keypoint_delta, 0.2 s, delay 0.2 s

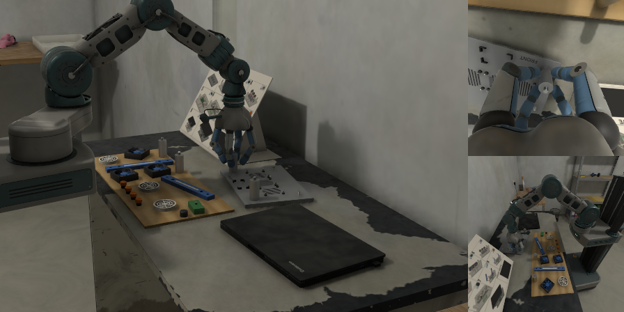R 3 586 1727, 0 100 0, 24 0 97, 35, tips 0 -27 158, 27 0 158, 0 26 157, -26 0 157. Base. Camera 641, 0 32 95, 100 -1 0

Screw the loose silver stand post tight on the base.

R500499501547500503451500493t500500500i500500500m500500500r500500500 B500500500
